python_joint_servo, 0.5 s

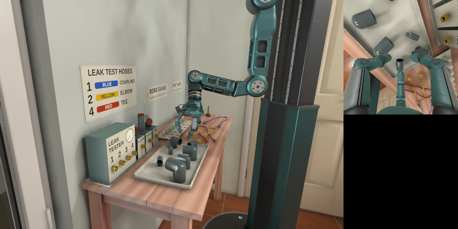R joints 24 -7 110 33 -104 76, 349 -70 916, 13 -16 -98, -9 -98 15, 50, tips 0 -33 152, 29 16 153, -29 16 153. Torso joints 838. Base. Camera 648 741 1211, -26 -94 -24, -96 26 1
arm.servo_j([0.413, -0.131, 1.922, 0.576, -1.814, 1.321])
arm.gripper.move(0.050)
arm.move_thumb(0.000, -0.033, 0.152)
arm.move_index(0.029, 0.016, 0.153)
arm.move_middle(-0.029, 0.016, 0.153)
torso.move(0.838)
base.move(0.000, 0.000, 0.000)

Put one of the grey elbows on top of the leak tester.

arm.servo_j([0.583, -0.239, 1.872, 0.517, -1.691, 1.196])
arm.move_thumb(0.000, -0.033, 0.153)
arm.move_index(0.029, 0.017, 0.153)
arm.move_middle(-0.029, 0.017, 0.153)
